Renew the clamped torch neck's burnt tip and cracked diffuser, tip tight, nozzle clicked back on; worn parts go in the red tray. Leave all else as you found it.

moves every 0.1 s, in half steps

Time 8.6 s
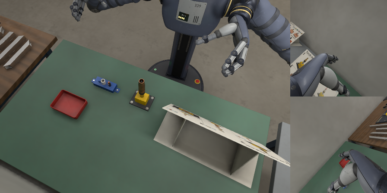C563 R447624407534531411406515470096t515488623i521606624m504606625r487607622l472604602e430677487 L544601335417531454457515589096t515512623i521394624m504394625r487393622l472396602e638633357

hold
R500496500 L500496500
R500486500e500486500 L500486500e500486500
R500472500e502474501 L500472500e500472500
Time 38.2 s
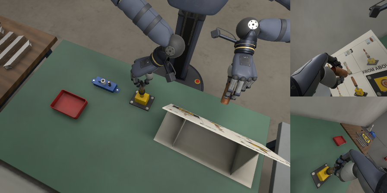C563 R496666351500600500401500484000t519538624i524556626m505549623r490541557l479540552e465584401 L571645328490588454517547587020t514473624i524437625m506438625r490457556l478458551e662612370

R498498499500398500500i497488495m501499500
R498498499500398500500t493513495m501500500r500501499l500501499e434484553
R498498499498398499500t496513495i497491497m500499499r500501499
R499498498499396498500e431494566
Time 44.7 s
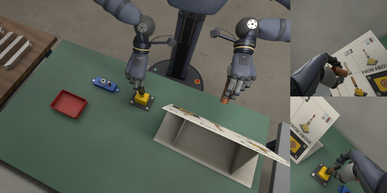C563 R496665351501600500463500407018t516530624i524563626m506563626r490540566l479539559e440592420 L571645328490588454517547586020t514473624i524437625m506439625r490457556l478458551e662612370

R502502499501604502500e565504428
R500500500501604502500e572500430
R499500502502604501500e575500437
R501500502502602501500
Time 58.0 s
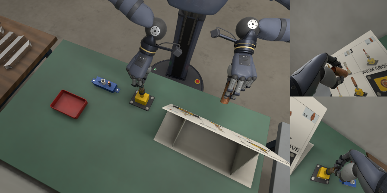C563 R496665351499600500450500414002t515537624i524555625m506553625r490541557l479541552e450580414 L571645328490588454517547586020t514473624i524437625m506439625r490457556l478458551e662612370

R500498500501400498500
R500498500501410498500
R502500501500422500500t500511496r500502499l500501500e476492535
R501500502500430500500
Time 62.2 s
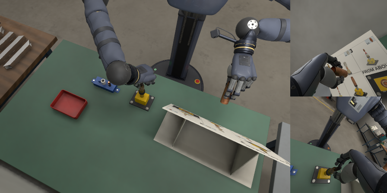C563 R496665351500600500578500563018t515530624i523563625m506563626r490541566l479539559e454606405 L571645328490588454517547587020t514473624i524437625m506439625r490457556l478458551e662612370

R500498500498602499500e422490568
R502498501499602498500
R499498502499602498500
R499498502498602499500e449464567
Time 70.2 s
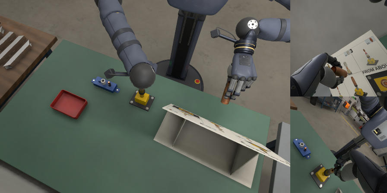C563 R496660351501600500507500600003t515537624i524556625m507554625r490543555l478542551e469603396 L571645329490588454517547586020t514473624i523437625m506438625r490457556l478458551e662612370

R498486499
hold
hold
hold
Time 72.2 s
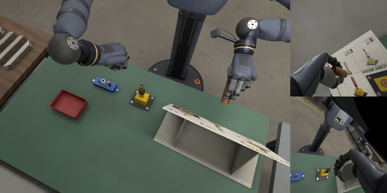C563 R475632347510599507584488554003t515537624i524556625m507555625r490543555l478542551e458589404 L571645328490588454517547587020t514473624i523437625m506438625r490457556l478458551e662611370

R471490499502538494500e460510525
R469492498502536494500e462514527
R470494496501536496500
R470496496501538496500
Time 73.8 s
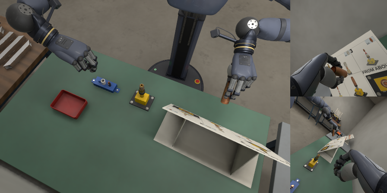C563 R454629344523597491590475464003t516537624i524556625m507554625r490543555l478542551e432599431 L571645328490588454517547586020t513473624i523437625m506438625r490457556l478458551e662612370

hold
R487500501498516499500
R475500500497532497500
R471500501497536495500
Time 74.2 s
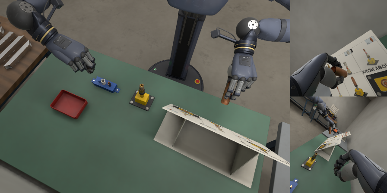C563 R451630344523597487585474453003t516537624i524556625m507554625r490543555l478542551e429600435 L571645328490588454517547587020t513473624i523437625m506438625r490457556l478458551e662612370

R471502501497536495500
R471506499497538495500
R474506497497538497500
R474508497497536497500e486496544
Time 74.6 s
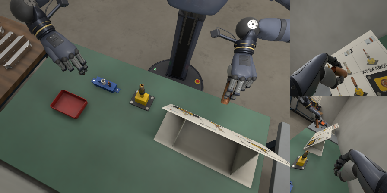C563 R445631343521596479567470432003t516537624i524556625m507554625r490543555l478542551e425601445 L571645328490588454517547587020t513473624i523437625m506438625r490457556l478458551e662612370

R471508499495536497500
R471510499495538497500
R473514499496538499500
R473516499496536499500
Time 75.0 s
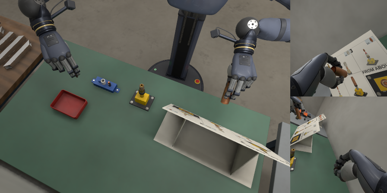C563 R439633342516594471545467417003t516537624i524556625m507554625r490543555l478542551e423601454 L571645328490588454517547586020t513473624i523437625m506438625r490457556l478458551e662612370

R474518497494536498500
R474524497494538498500
R474528497496538499500t501508498i498494498
R474532497496536499500e500482516
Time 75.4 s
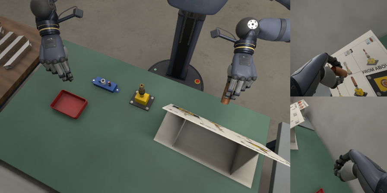C563 R432639341508593464519464409003t516537624i524556625m507554625r490543555l478542551e422600459 L571645328490588454517547586020t513473624i523437625m506438625r490457556l478458551e662611370

R474538497494536498500e501478511
R476542498494534500500e501488504
R480546499496532501500e499510496
R480552497498532499500e497534495
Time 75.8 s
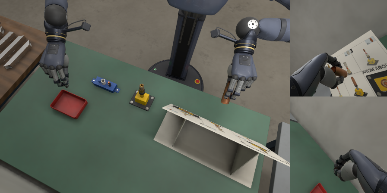C563 R427648340498592460496460408003t516537624i524556625m507554625r490543555l478542551e422599460 L571645328490588454517547586020t513473624i523437625m506438625r490457556l478458551e662611370

R476560498496534501500e496554493 Lt503482494i499509497
R472564497495536503500
R472564495493538502500t501509497i498493497m499497499
R472564495493538502500t501511497i498492497m499496499
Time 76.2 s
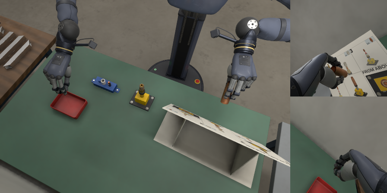C563 R421662340487590459472457414003t516537624i524556625m506554625r490543555l478542551e422610458 L571645328490588454517547586020t514472623i524437625m506438625r490457556l478458551e662611370

R474564495493538502500t501511496m500496498
R476562496495536503500t501512496i498491497m500496498
R479556494495532503500e512532464
R485540496497524503500t501510497i498492497m500497499
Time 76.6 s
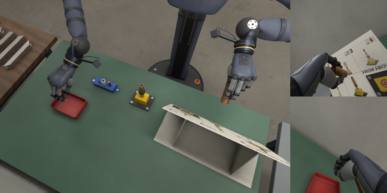C563 R415675339475589461451454426002t516538624i523556626m506554625r490543555l478542551e424619451 L571645328490588454517547586020t514472623i524437625m506438625r490457556l478458551e662611370

R492518498499512502500t501508497i499493497
Rm500498499
hold
hold
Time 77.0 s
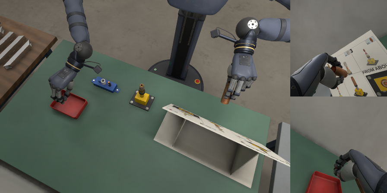C563 R414678338472588462448453429002t516537624i524555625m506554625r490543555l478542551e425621450 L571645328490588454517547586020t514472623i524437625m506438625r490457556l478458551e662611370

hold
hold
R500530500
R500560500
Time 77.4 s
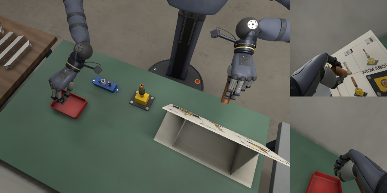C563 R414680338472588462448453429002t516537624i524555625m506554625r490543555l478542551e425622449 L571645328490588454517547586020t514472623i524437625m506438625r490457556l478458551e662611370

R499574502
R499568502
R502556501
R500540500e509518490
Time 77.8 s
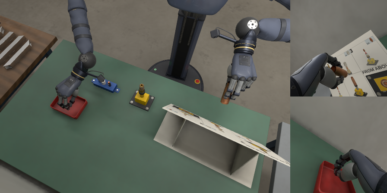C563 R414695338472588462448453429003t516537624i524555625m506554625r490543555l478542551e428630447 L571645328490588454517547587020t514472623i524437625m506438625r490457556l478458551e662612370

R500520500e504506491
R499506502
hold
hold
Rt500506498i498495498
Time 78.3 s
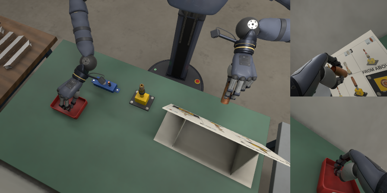C563 R414698338472588462448453429003t516537624i524555625m506554625r490543555l478542551e428631446 L571645328490588454517547586020t514472623i524437625m506438625r490457556l478458551e662612370

Rt500502500i499498500m500499500
Rt500499500i500501500m500501500
Rt500498500i500502500m500503500
Rt500497500i500503500m500504500
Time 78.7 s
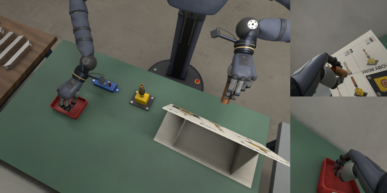C563 R414698338472588462448453429006t516535624i524557625m506555625r490543555l478542551e428631446 L571645328490588454517547586020t514472623i524437625m506438625r490457556l478458551e662612370

Rt500496500i500504500m500505500
Rt500495500i500506500m500508500r500498504l500498504
Ri500504500m500506500r500499503l500499503
Rr500498506l501498505
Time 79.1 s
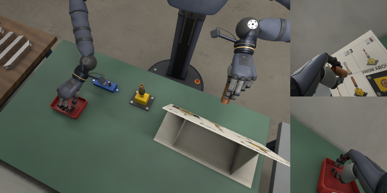C563 R414698338472588462448453429018t515530624i524563625m506563625r490542558l478541554e428631446 L571645328490588454517547586020t514472623i524437625m506438625r490457556l478458551e662612370

Rl501500503
Rl500500503
Rr500500502l500500502
Rr500500502
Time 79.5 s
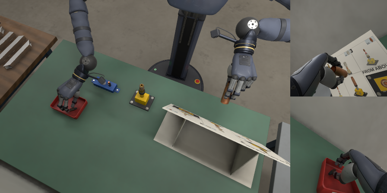C563 R414698338472588462448453429019t515529624i524563625m506564625r490541563l478540557e428631446 L571645328490588454517547586020t514472623i524437625m506438625r490457556l478458551e662612370

Rr500500502l500500501
Rr500500502l500500501
Rr500500502
R502494501t500496500i500505500m500504500
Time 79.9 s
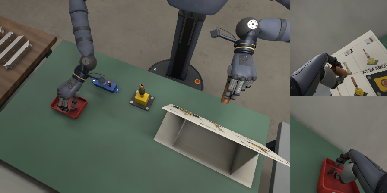C563 R414698338472588462448453429019t515529624i524563625m506564625r490540565l478540559e428631446 L571645328490588454517547586020t514472623i524437625m506438625r490457556l478458551e662612370

R502464501t500495500i500506500m500505500
R502430501l501499501
R510410503502498499500
R524406504503496497500e483446516
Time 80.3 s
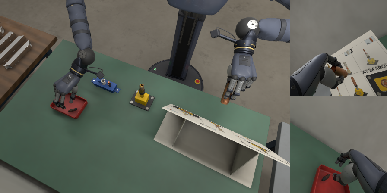C563 R415685339473589463448454428029t515525624i524569625m506569625r490540566l479539560e426625449 L571645328490588454517547586020t514472623i524437625m506438625r490457556l478458551e662612370

R548416506505492495500e488454513
R570432508510488492500e492460508
R582446511515486491500
R586454512514486493500 Lt503483495i499510496
